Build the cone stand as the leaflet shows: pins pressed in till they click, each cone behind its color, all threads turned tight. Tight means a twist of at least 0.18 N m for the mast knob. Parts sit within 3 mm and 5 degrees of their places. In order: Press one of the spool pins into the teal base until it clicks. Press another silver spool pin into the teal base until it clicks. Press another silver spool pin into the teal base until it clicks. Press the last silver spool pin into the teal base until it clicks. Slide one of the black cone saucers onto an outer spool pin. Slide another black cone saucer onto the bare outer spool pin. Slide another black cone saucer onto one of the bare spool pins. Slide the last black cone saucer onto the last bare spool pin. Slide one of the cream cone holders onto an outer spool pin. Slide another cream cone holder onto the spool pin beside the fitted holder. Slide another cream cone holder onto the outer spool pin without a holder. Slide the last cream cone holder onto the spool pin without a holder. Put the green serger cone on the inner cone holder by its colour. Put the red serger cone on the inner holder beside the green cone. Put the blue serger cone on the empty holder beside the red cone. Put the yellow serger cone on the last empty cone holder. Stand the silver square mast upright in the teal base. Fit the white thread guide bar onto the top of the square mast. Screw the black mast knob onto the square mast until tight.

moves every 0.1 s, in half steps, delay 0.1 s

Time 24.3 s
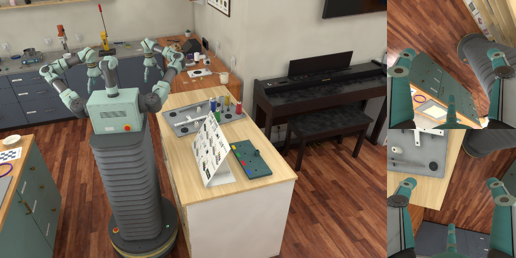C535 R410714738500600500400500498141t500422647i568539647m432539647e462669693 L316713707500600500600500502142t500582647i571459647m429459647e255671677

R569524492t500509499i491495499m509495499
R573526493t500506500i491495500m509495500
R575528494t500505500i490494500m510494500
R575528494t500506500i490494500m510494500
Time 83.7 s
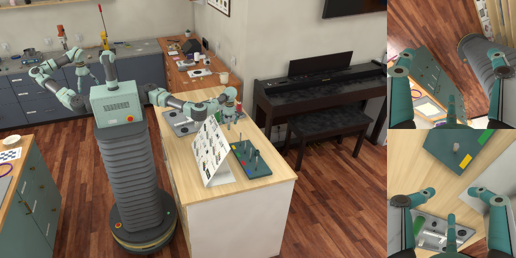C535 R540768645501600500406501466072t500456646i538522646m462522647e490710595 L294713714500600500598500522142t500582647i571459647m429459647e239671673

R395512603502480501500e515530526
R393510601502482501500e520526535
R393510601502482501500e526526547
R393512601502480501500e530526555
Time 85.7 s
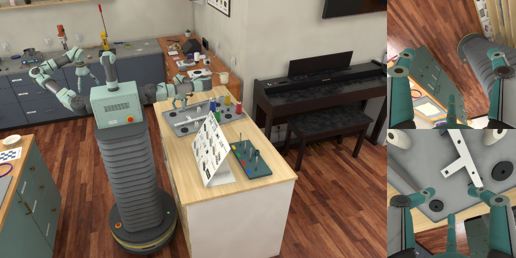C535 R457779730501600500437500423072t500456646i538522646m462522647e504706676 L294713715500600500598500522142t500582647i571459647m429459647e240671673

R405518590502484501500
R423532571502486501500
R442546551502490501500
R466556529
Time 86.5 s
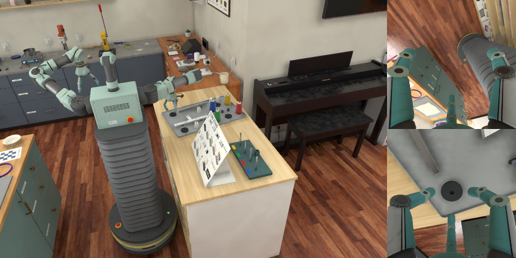C535 R440792747500600500445500416072t500456646i538522646m462522647e489703705 L294713714500600500598500522142t500582647i571459647m429459647e240672673

hold
hold
R498510496
R498524496
R498536496
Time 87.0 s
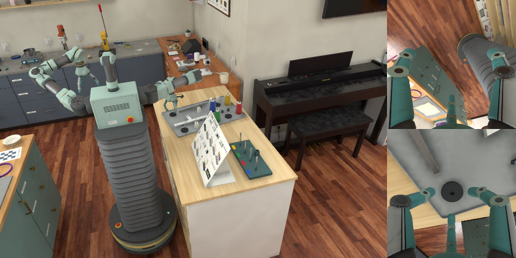C535 R440793747500600500446500416072t500456646i538522646m462522647e489704705 L294713714500600500598500522142t500582647i571459647m429459647e240672673

R498542496t500504500i497498500m504498500
R497542497i496498500
R498536496t500504500i496498500m504498500
R500524497t500504500i496498500m504497500
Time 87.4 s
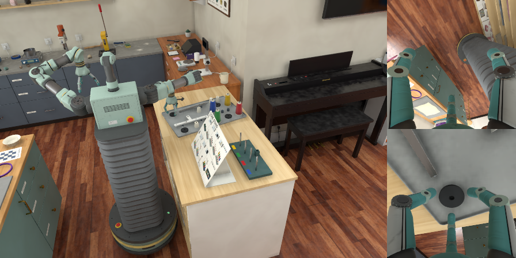C535 R440799747500600500446500416067t500459646i536521646m464521647e488707707 L294713714500600500598500522142t500582647i571459647m429459647e240672673

Rt500504500i496498500m504497500
Rt500504500i496498500m504497500
Rt500504500i496498500m504498500
Rt500504500i496498500m504498500
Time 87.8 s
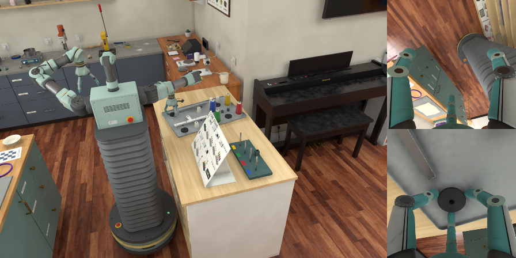C535 R440802747500600500446500416056t500464646i532519646m469518647e487708708 L294713714500600500598500522142t500582647i571459647m429459647e240672673

Rt500499500i496498500m501500500
R500496497t500502500i497498499m504498499
R500478497t500506499i492495498m509495498
R501456496t500511497i488493496m513492495
R510434488
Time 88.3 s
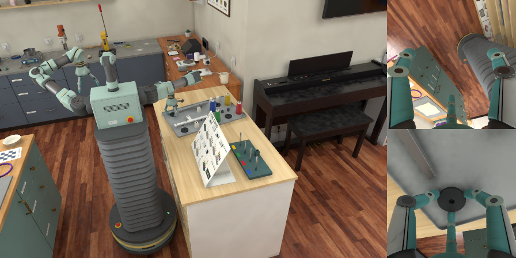C535 R440802747500600500446500416053t500465646i531517646m470517647e487708707 L294713715500600500598500522142t500582647i571459647m429459647e240672673

R520424475m512493496
R541430453
R559444435
R579458417
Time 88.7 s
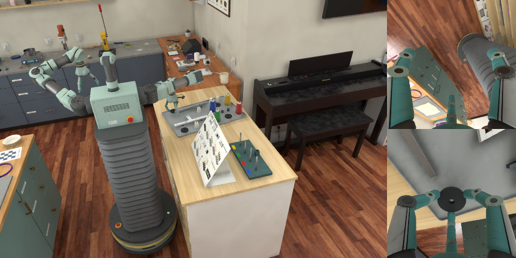C535 R443792744500600501446501416052t500466646i530517646m471517646e492704701 L294713714500600500598500522142t500582647i571459647m429459647e240672673

R589466408
R594470401
R594470399
R595470397
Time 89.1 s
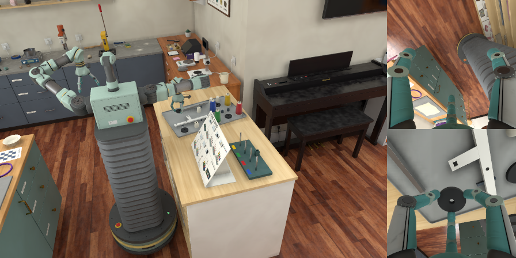C535 R456786730500600501446501416052t500466646i530517646m471517646e503706681 L294713714500600500598500522142t500582647i571459647m429459647e240672673

R595470397
R595470397e513528342
R597472398e503518345
R597472398e492512356
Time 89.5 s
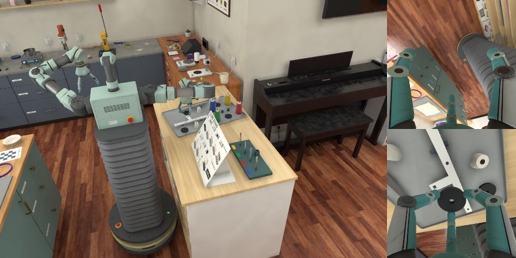C535 R472781714500600501446500416052t500466646i530517646m471517646e508710654 L294713714500600500598500522142t500582647i571459647m429459647e240672673

R597472398e485498361
R595470397e478490370
R595470397e472482373
R595470397e468476385
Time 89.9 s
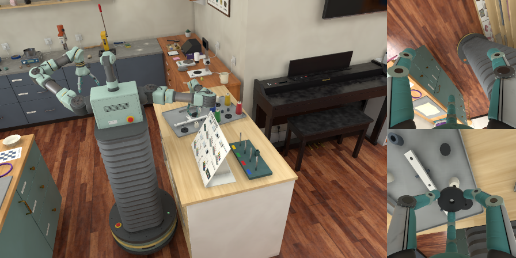C535 R487777699499600501446500416052t500466646i530517646m471517646e506712630 L294713714500600500598500522142t500582647i571459647m429459647e240672673

R598470397e464472395
R597470398e462470401
R597470398e462468414
R597470398e464468424
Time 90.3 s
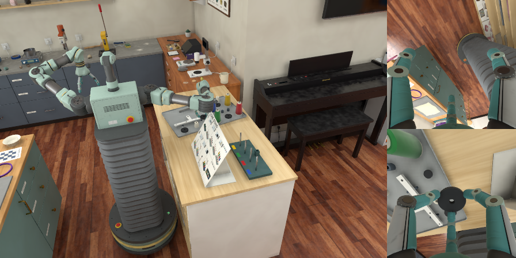C535 R503773682499600501446500416052t500466646i530517646m471517646e500708612 L294713714500600500598500522142t500582647i571459647m429459647e240671673

R597470398e464464434
R598468397e468464448
R598470397e472468456
R597470398e477468468
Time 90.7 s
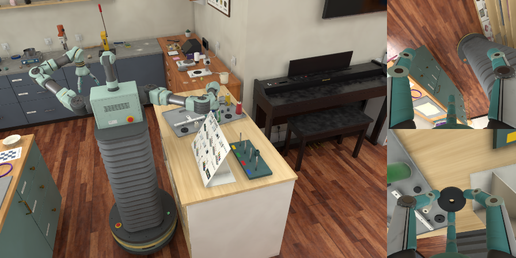C535 R518769667499600501446500416052t500466646i530517646m471517646e494702601 L294713714500600500598500522142t500582647i571459647m429459647e240671673

R595470397e480472473
R595470397
R595468397m511493496
R597470398
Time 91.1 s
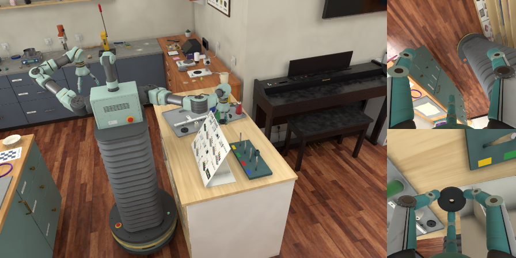C535 R536764649499600501446500416052t500466646i530517646m471517646e490696595 L294713714500600500598500522142t500582647i571459647m429459647e240671673

R595472400
R590476406e510486519
R580484416e515498523
R560504433
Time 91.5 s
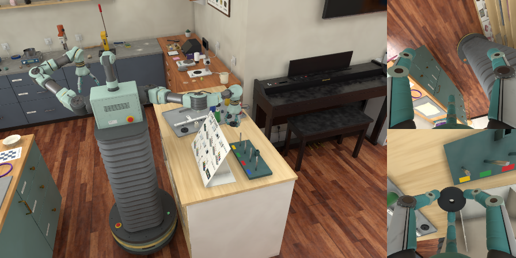C535 R550760635499600501446500416052t500466646i530517646m471516646e491693597 L294713714500600500598500522142t500582647i571459647m429459647e240671673

R542526452
R524542471
R511548483
R504536493
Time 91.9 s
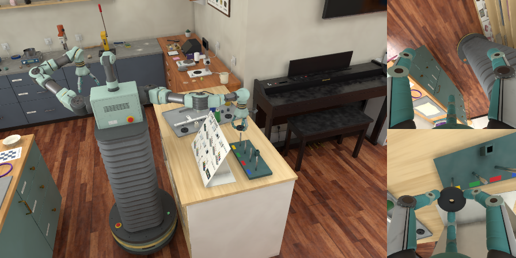C535 R558763626499600501446500416052t500466646i530517646m471516646e493696600 L294713714500600500598500522142t500582647i571459647m429459647e240671673

hold
hold
hold
Rm510492497
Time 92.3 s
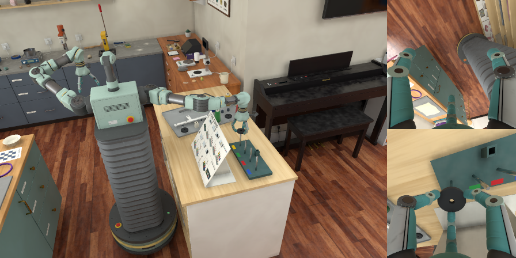C535 R559768625500600500446500416052t500466646i530517646m471516646e494699600 L294713714500600500598500522142t500582647i571459647m429459647e240671673

hold
R498498499
R497504500
R496512502
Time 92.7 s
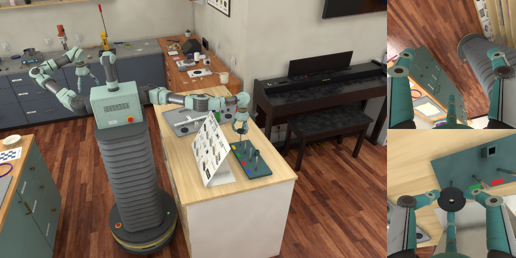C535 R559768625500600500446500416052t500466646i530517646m470516646e494699600 L294713714500600500598500522142t500582647i571459647m429459647e240671673

R496520502
R497528500m512493496
R498546499
R498564496
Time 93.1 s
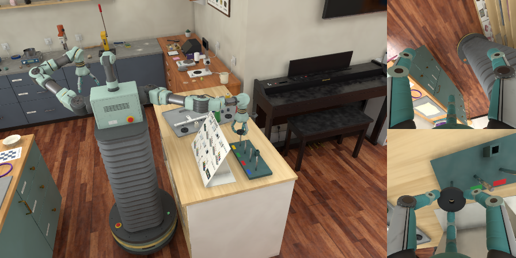C535 R558771626500600500446500416052t500466646i530517646m470516646e494701600 L294713714500600500598500522142t500582647i571459647m429459647e240671673

R498582496e501558506
R498590496e501566508
R500590497e504568514
R498584499
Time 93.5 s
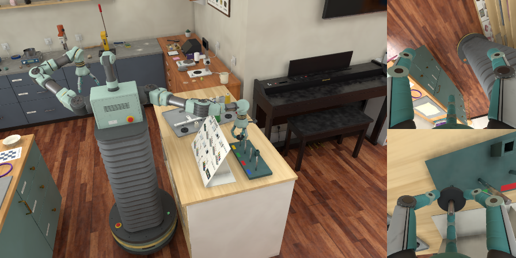C535 R558783626500600500446500416052t500466646i530517646m470516646e494709601 L294713714500600500598500522142t500582647i571459647m429459647e240671673

R498566499
R498546499t500507498i492495498m509495498
R498526499t500502499i497498499m503498499
Rt500499500i501500500m499500500
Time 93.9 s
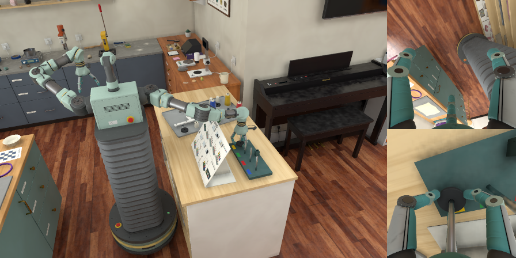C535 R558795626500600500446500416052t500466646i530517646m470516646e495717603 L294713714500600500598500522142t500582647i571459647m429459647e240672673

Rt500498500i502501500m498501500
Rt500497500i503502500m497502500
Rt500496500i503502500m497502500
Rt500493500i506503500m494504500
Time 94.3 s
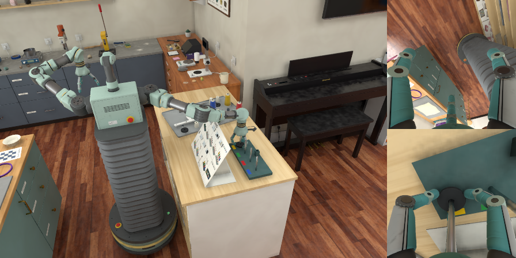C535 R558797626500600500446500416057t500463646i532519646m468517647e495718603 L293713714500600500598500522142t500582647i571459647m429459647e240672673

Rt500494500m495504500
Rm496503500
hold
hold
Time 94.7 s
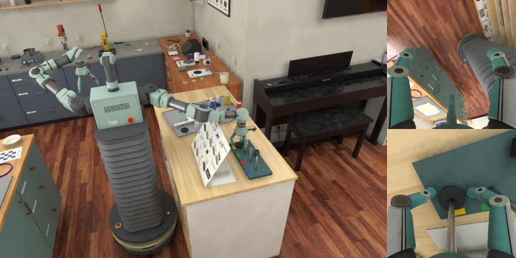C535 R558797626500600500446500416071t500456646i537521646m462521647e495718603 L294713714500600500598500522142t500582647i571459647m429459647e240672673

hold
R497478497
R497452497
R496414499
R492386504e494426479
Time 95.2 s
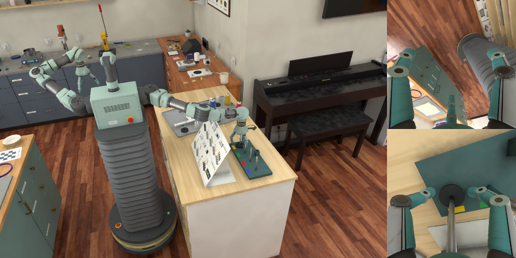C535 R558791626500600500446500416071t500456646i538521646m462522647e494714602 L294713714500600500598500522142t500582647i571459647m429459647e240672673

R479370516e492418478 Le499500502
R466370532e489420478
R448386550
R433408569
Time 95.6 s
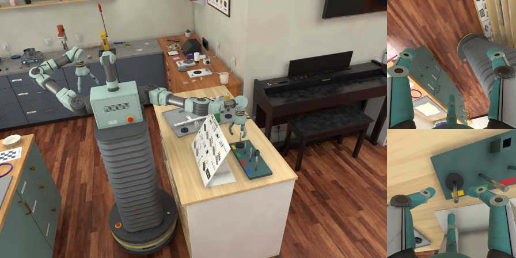C535 R555773629500600500446500416071t500456646i538521646m462522647e493704599 L294713714500600500598500522142t500582647i571459647m429459647e240672673

R419438583
R407462594
R401484598e498496499
R399500601e506514508
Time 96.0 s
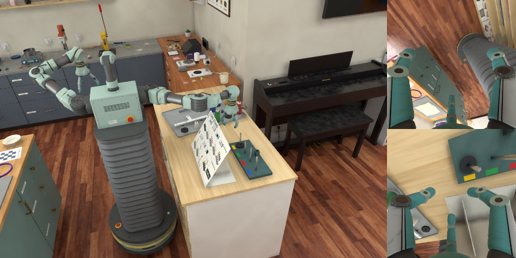C535 R541764645501600500446500416071t500456646i538521646m462522647e491696596 L294713715500600500598500522142t500582647i571459647m429459647e240672673

R398510602e513526516
R398512602
R398512602
R398514602
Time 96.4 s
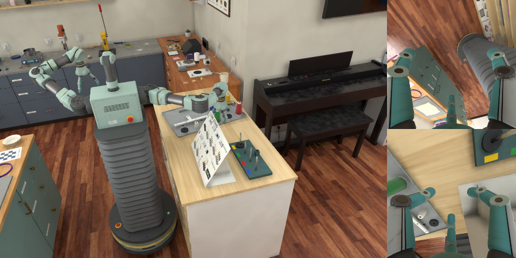C535 R527765660500600500446500416071t500456646i538521646m462522647e492699598 L294713714500600500598500522142t500582647i571459647m429459647e240672673

R398514602e536530560
R398514602e540530571
R399514604e539532581
R398514602e540530596
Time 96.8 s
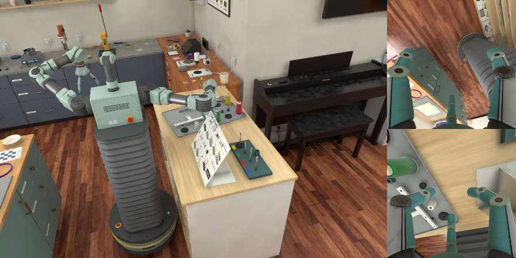C535 R509769679500600500446500416071t500456646i538521646m462522647e499704609 L294713714500600500598500522142t500582647i571459647m429459647e240672673

R398512602e540526603
R398512602e537526616
R398514602
R399512604
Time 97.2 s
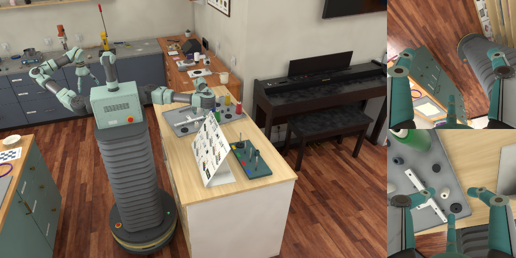C535 R495771694500600500446500416071t500456646i538521646m462522647e504707622 L294713714500600500598500522142t500582647i571459647m429459647e240672673

R398514602
R398514602
R398514602
R398512602
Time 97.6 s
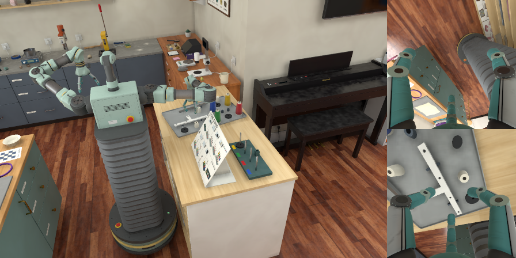C535 R479774711500600500446500416071t500456646i538521646m462522647e508708644 L294713715500600500598500522142t500582647i571459647m429459647e240672673

R398512602
R398512602
R398514602
R398514602
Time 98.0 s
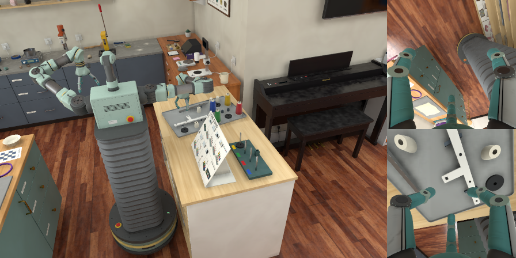C535 R463776728500600500446500416071t500456646i538521646m462522647e506706669 L294713715500600500598500522142t500582647i571459647m429459647e240672673

R398514602e435482651 Le503500503
R398512602
R398512602
R398512602
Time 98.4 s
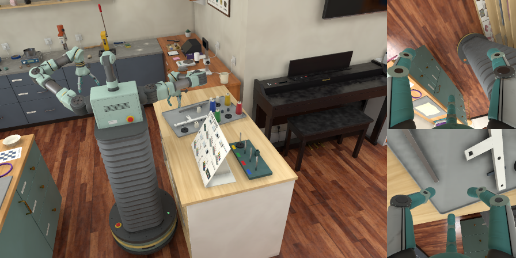C535 R447779745500600500446500416071t500456646i538521646m462522647e497703694 L294713715500600500598500522142t500582647i571459647m429459647e240671673

R398514602
R398514602
R398514602
R398512602
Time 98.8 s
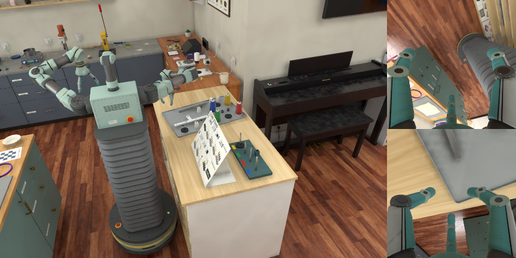C535 R431782762500600500446500416071t500456646i538521646m462522647e482703713 L294713715500600500598500522142t500582647i571459647m429459647e240671673

R398514602
R399514601
R400514599
R405512593
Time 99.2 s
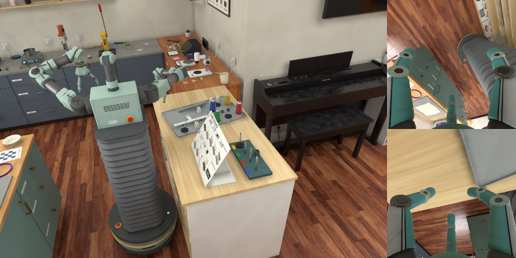C535 R413785781500600500446500416071t500456646i538521646m462522647e459706730 L293713715500600500598500522142t500582647i571459647m429459647e240671673

R421508577
R442506558
R465502533
hold
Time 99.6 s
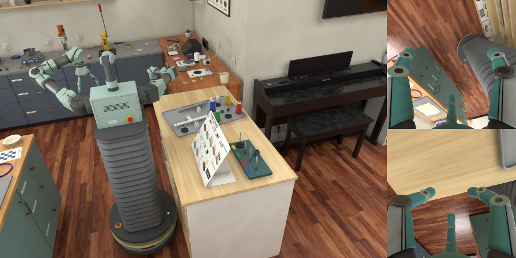C535 R403787791500600500446500416071t500456646i538521646m462522647e445708736 L293713715500600500598500522142t500582647i571459647m429459647e240671673

hold
hold
hold
hold
hold
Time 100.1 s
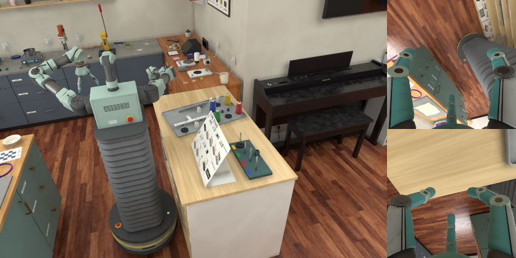C535 R401787793500600500446500416071t500456646i538521646m462522647e442709737 L293713714500600500598500522142t500582647i571459647m429459647e240671673

hold
hold
R503498497
hold
hold
R501496498
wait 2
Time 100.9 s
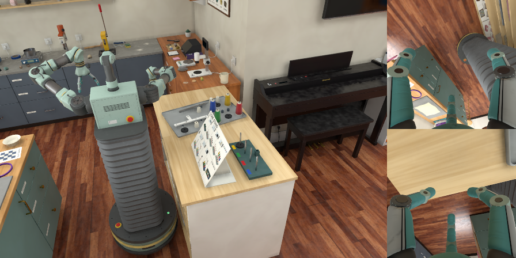C535 R402787793500600500446500416071t500456646i538521646m462522647e442709737 L293713714500600500598500522142t500582647i571459647m429459647e240671673

hold
B497501497
B489502488
B477505475
B465508462
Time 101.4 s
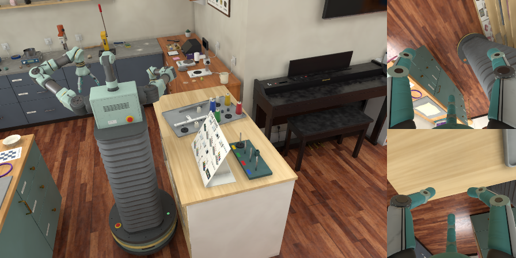C535 R404787791500600500444500417071t500456646i538521646m462522647e444709734 L294713715500600499598500521142t500582647i571459647m429459647e240671672

B455510450
B447512442
B442514436
B439515432
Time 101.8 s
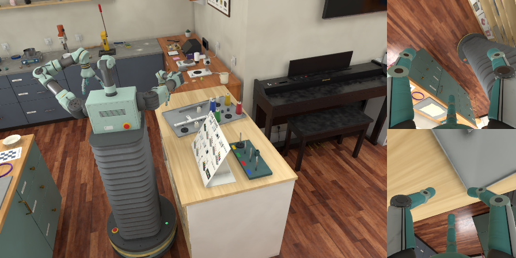C535 R427786765500600501433500426071t500456646i538521646m462522647e459708702 L307713703500600500600500507142t500582647i571459647m429459647e247671670

B438516431
B440515433
B444514438
R498498499 B451512446
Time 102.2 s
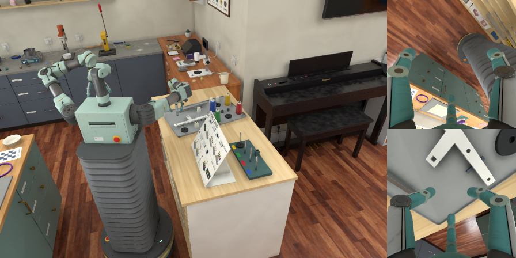C535 R451787722500600500419500441071t500456646i538521646m462522647e469709656 L323713687500600500599500486142t500582647i571459647m429459647e257671667

B460509455
B470506467
B482504480
hold
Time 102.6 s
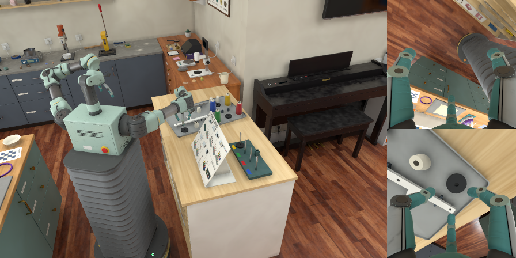C535 R463786690500600501412501453071t500456646i538521646m462522647e471709623 L330713673500600500596500473142t500582647i571459647m429459647e264672663

hold
hold
hold
hold
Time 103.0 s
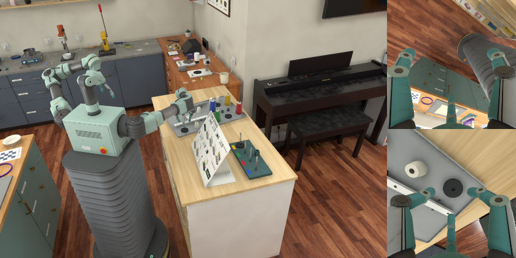C535 R464787689500600500411500454071t500456646i538521646m462522647e471709620 L331713674500600499596500471142t500582647i571459647m429459647e264672663

hold
hold
hold
hold
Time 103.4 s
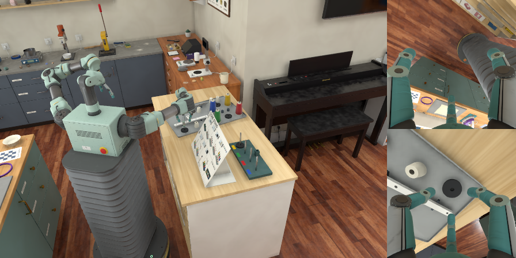C535 R464786688500600501411501454071t500456646i538521646m462522647e472709619 L331713672500600500596500471142t500582647i571459647m429459647e263671663

hold
hold
hold
R496510492
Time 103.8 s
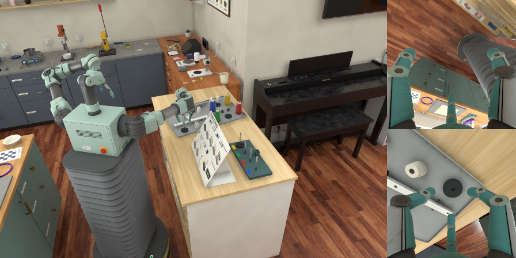C535 R464787688500600500411500454071t500456646i538521646m462522647e472709620 L331713673500600500596500471142t500582647i571459647m429459647e264671663

R496524492
R495534493
R497534495
R497524497
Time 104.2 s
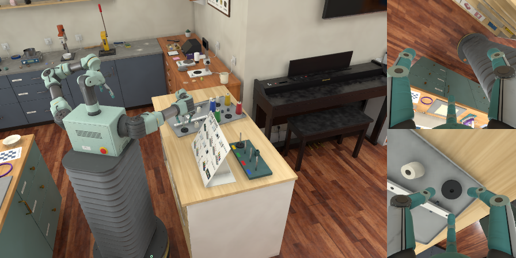C535 R464790688500600500411500454071t500456646i538521646m462522647e471711619 L331713673500600500596500471142t500582647i571459647m429459647e264671663

hold
hold
hold
R498498496
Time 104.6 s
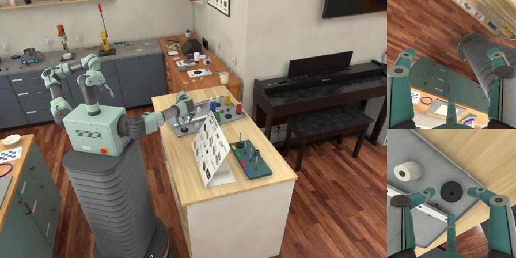C535 R463793688500600500411500454071t500456646i538521646m462522647e471713620 L331713673500600500596500471142t500582647i571459647m429459647e264671663

hold
R500500497
R500510497
R500522497
R498534499499500502500
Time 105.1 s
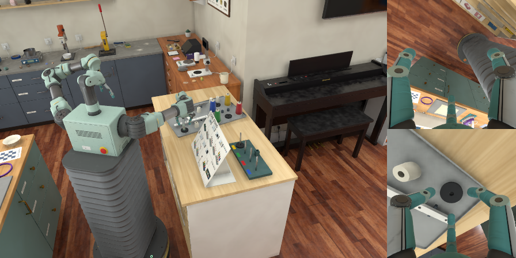C535 R463794687500600500411500454071t500456646i538521646m462522647e471713620 L331713673500600500596500471142t500582647i571459647m429459647e264671663

R498540499t500504500i497498500m504498500
R498540499t500505500i496498500
R500534497m504498500
R500522497t500504500i496498500m504498500
